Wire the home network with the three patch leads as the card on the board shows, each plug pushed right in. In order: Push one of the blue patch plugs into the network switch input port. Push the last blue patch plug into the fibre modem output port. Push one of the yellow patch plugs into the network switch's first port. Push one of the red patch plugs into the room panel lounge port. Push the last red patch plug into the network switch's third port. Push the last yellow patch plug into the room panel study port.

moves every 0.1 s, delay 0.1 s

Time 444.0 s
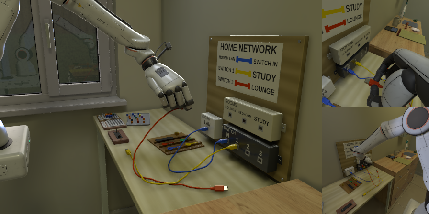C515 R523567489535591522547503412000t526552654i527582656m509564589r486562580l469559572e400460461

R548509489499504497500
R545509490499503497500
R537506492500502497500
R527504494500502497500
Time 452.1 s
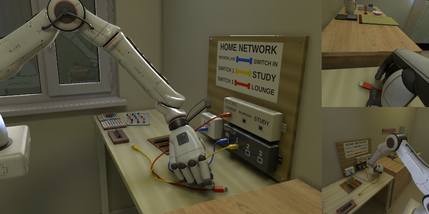C515 R538609432545589496491500400013t524542654i525592656m509562605r486557594l470555584e432485454

R510505498500498500500
R510509498500497500500
R508509499
R503510500
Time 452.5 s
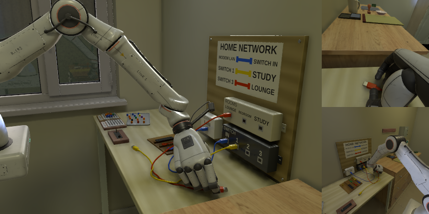C515 R542612432545589497494500400013t524542654i525592656m509562605r486557594l470555584e434488454

R501509500500499499500
R499506500
R499502500
Rt500500501
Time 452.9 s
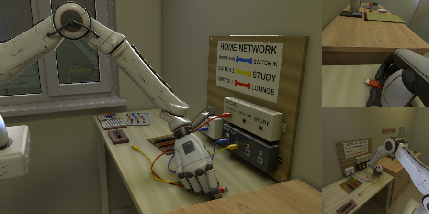C515 R543616432546589497495500400013t524542654i525592656m509562605r486557594l470555584e436491454

hold
hold
R499501500i500499501
R499502500t500499501
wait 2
R499501500t500504500i500495500
R499500500
Rt500504500i501495500
Ri501495500
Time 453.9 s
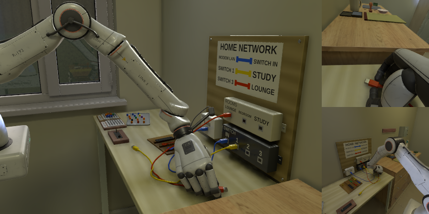C515 R543616432546589497495500400008t525545654i525587656m509562605r486557594l470555584e436491454

Rt499502500i500495500
Rt499503500i500495500
Rt499503500i500495500
Rt500500499i500499499
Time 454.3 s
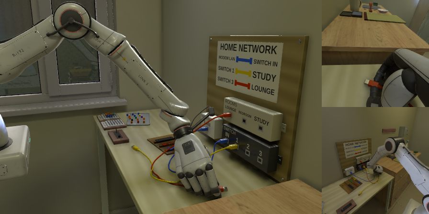C515 R543616432546589497495500400003t525548654i526582657m509562605r486557594l470555584e436491454

Rt500504498i501496497m500500497r500501497l500501498
Rt501508496i502492495m500499495r500500496l501500496
Rt500506498i501494497r500500496l501501496
Rt500504499i500496499m500500495r500500496l501501496
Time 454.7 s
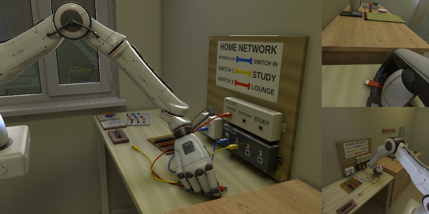C515 R543616432546589497495500400001t525549653i526580656m509562602r486557591l470556582e436491454

Rm500500495r500500496l501501496
Rm500500496r500500496l500501497
Rm500500496r499501496l500501497
Rm500500496r499501496l500501497
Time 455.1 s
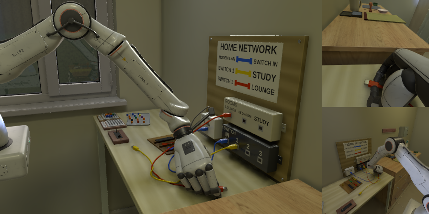C515 R543616432546589497495500400001t525549654i526580656m509561596r487557586l470557577e436491454

R500498500i501495498m500500496r500501496l500501497
R500493500t500506498i501494497m500501497r500501497l500501497
R499486499t501507498i501493497m500502498r500502498
R493480495500500501500t501508498i501492497m500502498
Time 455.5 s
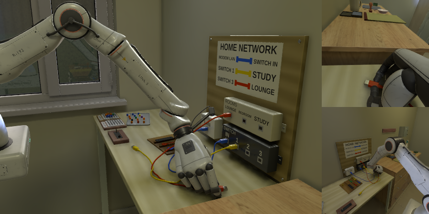C515 R543615432546589497495500400001t524549654i526580656m509562591r486558581l469559573e436490454

R485477491501500502500r499502499
R475475485501500502500r499502499
R467474479500499503500t501509496i502491495
R464473477500498503500
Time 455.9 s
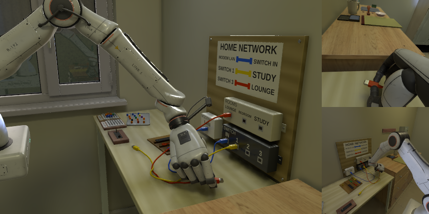C515 R537605428544590498495500400001t525549655i526580657m509564589r486560580l469559572e430481451

R464472477500498503500t501510495i502490494
R466469479500498502500t502512495i502488494
R470466482499497501500t502514494i503487493
R478462488499496500500t502515493i503485492
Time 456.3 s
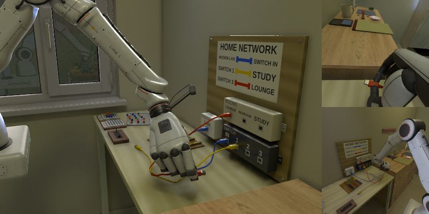C515 R521593419541591499498500400001t525549654i526580657m509564589r486561580l469559572e415467446

R487459495499496499500t502517492i503484490
R498455502499496498500
R507454507499495497500
R515457511499494497500
